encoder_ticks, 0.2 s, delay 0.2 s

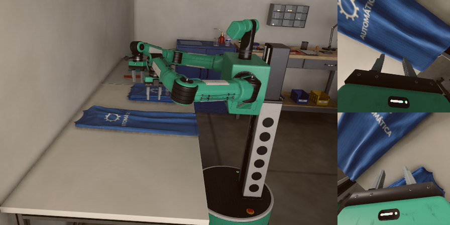R joints 87 25 -69 76 91 -103 -8, 677 -110 189, -6 16 -99, 87 -48 -13, 52. L joints 98 37 -86 106 96 -98 -3, 556 146 178, 3 4 -100, -95 -30 -4, 52. Torso joints 534. Base. Camera 446 1590 731, 1 -91 -40, -100 -4 5
3042,2329,1258,2915,3085,876,1952,52,3164,2468,1069,3250,3143,930,2010,52,534,0,0,2048

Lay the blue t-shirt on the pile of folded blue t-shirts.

3059,2283,1217,2953,3068,875,1868,56,3149,2475,1072,3178,3128,933,1834,55,541,0,0,2048
